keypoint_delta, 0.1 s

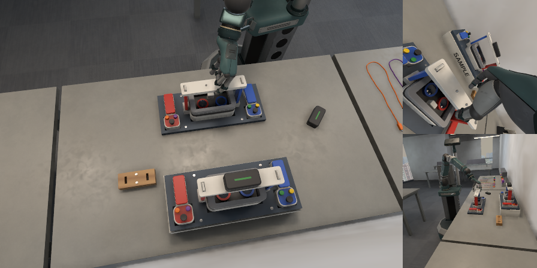R 62 639 449, -38 92 -6, 17 1 -99, 40, tips 14 8 125, 15 83 126, 7 44 66. Base. Camera 826, 3 92 39, 100 -3 0

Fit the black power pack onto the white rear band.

R535477502492498497503498487t501497500i501506500m500500506 B500500500
